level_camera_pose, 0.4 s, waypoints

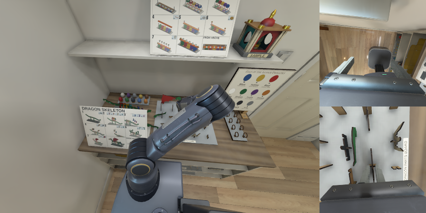R 184 710 430, 18 98 -2, -8 0 -100, 16. L -450 438 -222, 0 100 0, 7 0 100, 110. Base. Head -86 49. Camera 761, 0 76 65, 100 0 0
R546677357518598498492500400016 L387609194500600500507500600110 B500500500 E500500

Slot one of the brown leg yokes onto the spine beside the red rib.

R546678358518598498492500400000 L388609195
